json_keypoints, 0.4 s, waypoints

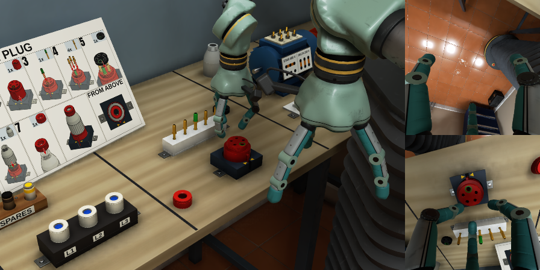R 461 -161 102, 0 0 -100, 100 -5 0, 47, tips 0 -27 146, 35 20 147, -24 14 146. L 401 317 305, 0 0 -100, 0 -100 0, 142, tips 0 82 147, 71 -41 147, -71 -41 147. Camera 613 891 729, -7 -85 -53, -100 7 2
{"right": {"points": [461.3, -160.6, 221.7, 427.6, -159.3, 101.7, 495.0, -162.9, 101.7], "thumb": [0.0, -26.8, 146.1], "index": [35.5, 20.4, 147.0], "middle": [-23.8, 13.7, 146.4]}, "left": {"points": [401.5, 316.9, 425.4, 401.4, 235.6, 305.6, 401.4, 397.7, 305.2], "thumb": [0.0, 82.0, 146.6], "index": [71.1, -41.0, 146.5], "middle": [-71.1, -41.0, 146.5]}}

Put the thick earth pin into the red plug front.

{"right": {"points": [523.6, -238.4, 231.2, 515.1, -232.7, 111.2, 531.0, -244.8, 111.2], "thumb": [0.0, -11.3, 142.4], "index": [16.7, 10.0, 141.4], "middle": [-6.1, 3.3, 140.2]}, "left": {"points": [402.6, 315.8, 425.3, 402.4, 234.5, 305.5, 402.4, 396.6, 305.2]}}
